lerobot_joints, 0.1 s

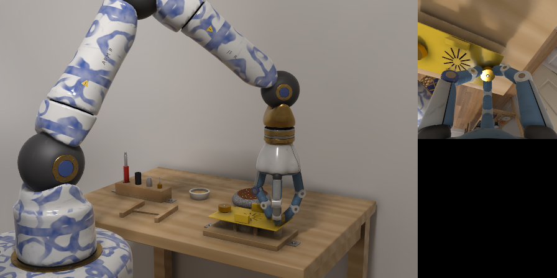R joints 18 25 -27 109 15 50 46, 388 -281 57, 0 0 -100, -15 -99 0, 20, tips 0 -18 146, 16 10 146, -15 9 145. Torso joints 481. Base. Camera -644 -755 454, 83 51 -21, 52 -85 -1
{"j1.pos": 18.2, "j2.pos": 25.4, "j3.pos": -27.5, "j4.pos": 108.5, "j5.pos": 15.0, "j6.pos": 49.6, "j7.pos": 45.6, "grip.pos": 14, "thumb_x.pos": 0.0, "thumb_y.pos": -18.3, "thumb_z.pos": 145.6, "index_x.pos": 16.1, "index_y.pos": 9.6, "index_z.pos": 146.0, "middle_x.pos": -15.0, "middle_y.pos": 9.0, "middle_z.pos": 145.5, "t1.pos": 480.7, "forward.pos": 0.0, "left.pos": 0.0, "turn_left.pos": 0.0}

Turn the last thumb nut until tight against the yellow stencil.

{"j1.pos": 12.8, "j2.pos": 26.6, "j3.pos": -34.4, "j4.pos": 108.6, "j5.pos": 19.1, "j6.pos": 50.5, "j7.pos": 72.6, "grip.pos": 4, "thumb_x.pos": 0.0, "thumb_y.pos": 0.3, "thumb_z.pos": 135.8, "index_x.pos": -8.4, "index_y.pos": -6.0, "index_z.pos": 129.0, "middle_x.pos": 8.5, "middle_y.pos": -3.2, "middle_z.pos": 129.7, "t1.pos": 480.9, "forward.pos": -0.1, "left.pos": 0.1, "turn_left.pos": 0.0}
